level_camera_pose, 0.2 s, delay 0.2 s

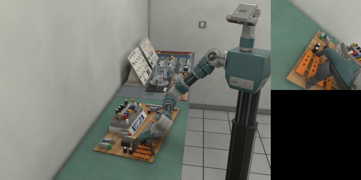R 38 934 1376, -1 100 1, -94 -2 35, 96, tips 15 -12 123, 23 102 125, 7 106 125, -10 40 66, -21 39 60. Base. Camera 959, 0 38 93, 100 1 0
R509734594499600501406498535096t500500500i500500500m500500500r500500500l500500500 B500500500

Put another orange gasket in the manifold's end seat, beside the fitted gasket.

R510734594498600501406498534089t500507502i500497500m500495500r500501499
